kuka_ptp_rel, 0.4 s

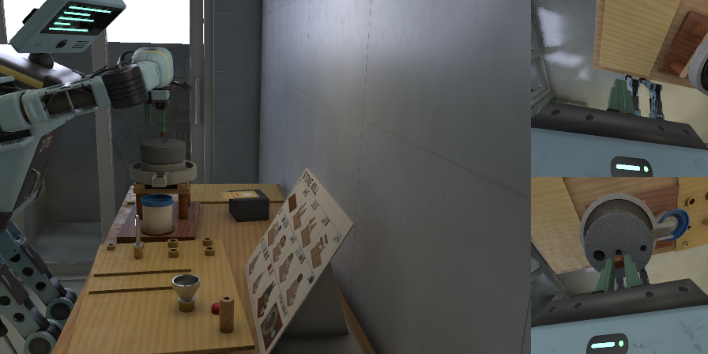R joints 127 11 -82 92 -77 100 -97, 444 12 1096, 0 0 -100, 1 -100 0, 18. L joints 123 69 -77 126 106 -106 59, 372 316 1082, 1 1 -100, -1 -100 -1, 0. Torso joints 433. Base. Camera 568 -1648 1358, 12 96 -24, 99 -12 3

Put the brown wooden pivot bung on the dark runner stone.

R: PTP_REL {A1 -0.67, A2 -0.27, A3 -0.49, A4 0.11, A5 -0.69, A6 -0.61, A7 0.15}
R: GRIP(0.0)
L: PTP_REL {A1 -0.03, A2 0.08, A3 0.00, A4 -0.01, A5 -0.02, A6 0.02, A7 -0.10}
